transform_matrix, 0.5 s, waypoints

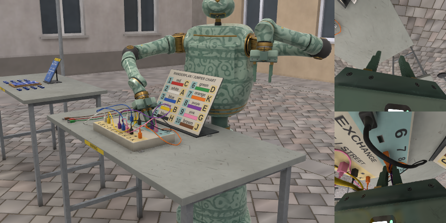R 545 -83 922, 19 51 -84, -94 34 0, 12. L 370 378 1146, 16 5 -99, -35 94 -1, 50. Base. Camera 1865 926 1395, -80 -55 -24, -57 82 -1
right matrix: -0.286 -0.940 0.187 0.545 -0.788 0.342 0.513 -0.083 -0.546 0.000 -0.838 0.922; gripper: 0.012
left matrix: -0.924 -0.348 0.159 0.370 -0.344 0.937 0.052 0.378 -0.167 -0.007 -0.986 1.146; gripper: 0.050
base: 0.000 0.000 0.000

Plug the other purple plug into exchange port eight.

right matrix: -0.289 -0.940 0.183 0.546 -0.792 0.342 0.506 -0.080 -0.538 0.001 -0.843 0.905; gripper: 0.000
left matrix: -0.924 -0.348 0.157 0.372 -0.344 0.937 0.052 0.378 -0.165 -0.006 -0.986 1.145
